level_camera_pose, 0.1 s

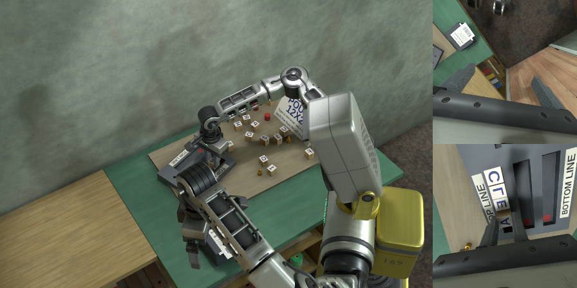R -68 1384 1187, 1 100 0, -77 0 64, 25. L -70 1005 635, 0 100 0, -23 0 -97, 110. Base. Camera 1453, -3 74 67, 100 4 0
R483846547501600500423500564025 L482751409500600500477500403110 B500500500

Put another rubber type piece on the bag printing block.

R483847547501600500423500564000
